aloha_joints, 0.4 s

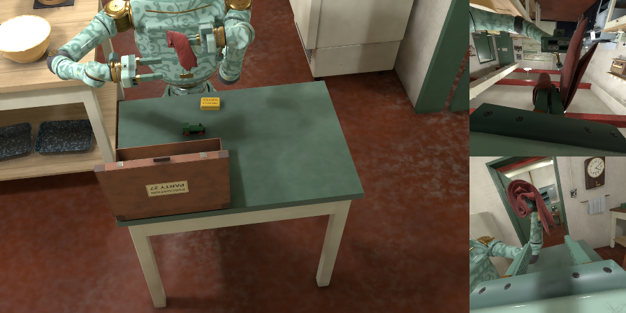R joints 91 48 -61 95 -41 58 -75, 528 -83 409, -1 100 0, 100 1 -3, 65. L joints 77 -15 7 98 118 -122 -167, 499 -9 488, 0 -100 -1, 99 0 17, 4. Torso joints 252. Base. Camera 1883 31 1542, -64 6 -77, 12 99 -2
[1.337, -0.262, 0.116, 1.707, 2.059, -2.138, -2.908, 0.04, 1.593, 0.844, -1.058, 1.666, -0.713, 1.020, -1.301, 0.59, 0.252, 0.000, 0.000, 0.000]

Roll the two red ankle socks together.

[1.337, -0.262, 0.117, 1.707, 2.059, -2.138, -2.910, 0.00, 1.629, 0.807, -1.064, 1.643, -0.730, 1.010, -1.275, 0.59, 0.252, 0.000, 0.000, 0.000]
